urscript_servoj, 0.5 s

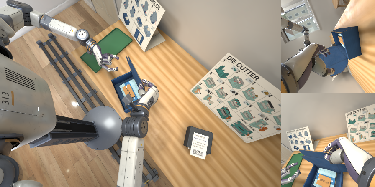R joints 50 59 -71 122 38 -27 96, 500 -70 256, 0 82 -57, 100 0 1, 0, tips 16 40 124, 27 52 125, 3 52 124, -10 42 56, -22 42 51. L joints 3 65 -39 118 -44 24 9, 427 153 164, 82 -46 -35, 49 87 0, 54, tips 15 -12 124, 24 -81 126, 6 -81 126, -10 -40 66, -21 -39 59. Torso joints 800. Base. Camera 429 -281 798, 7 31 -95, 90 -42 -7
servoj([0.8711, 1.0296, -1.2412, 2.1281, 0.6678, -0.4645, 1.6841]) # right
rq_move(255) # right
set_thumb([0.016, 0.040, 0.124]) # right
set_index([0.027, 0.052, 0.125]) # right
set_middle([0.003, 0.052, 0.124]) # right
set_ring([-0.010, 0.042, 0.056]) # right
set_little([-0.022, 0.042, 0.051]) # right
servoj([0.0489, 1.1418, -0.6854, 2.0593, -0.7654, 0.4183, 0.1597]) # left
rq_move(112) # left
set_thumb([0.015, -0.012, 0.124]) # left
set_index([0.024, -0.081, 0.126]) # left
set_middle([0.006, -0.081, 0.126]) # left
set_ring([-0.010, -0.040, 0.066]) # left
set_little([-0.021, -0.039, 0.059]) # left
set_torso([0.800])
set_base([0.000, 0.000, 0.0000])

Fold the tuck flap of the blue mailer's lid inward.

servoj([0.7491, 1.0309, -1.1564, 2.1585, 0.4701, -0.4314, 1.7332]) # right
rq_move(254) # right
set_thumb([0.017, 0.069, 0.109]) # right
set_index([0.020, 0.039, 0.119]) # right
set_middle([0.005, 0.040, 0.117]) # right
set_ring([-0.011, 0.042, 0.056]) # right
set_little([-0.022, 0.042, 0.050]) # right
servoj([0.0472, 1.1427, -0.6849, 2.0615, -0.7653, 0.4167, 0.1586]) # left
rq_move(111) # left
set_middle([0.006, -0.082, 0.126]) # left
set_little([-0.021, -0.039, 0.060]) # left
set_base([0.000, 0.000, 0.0001])
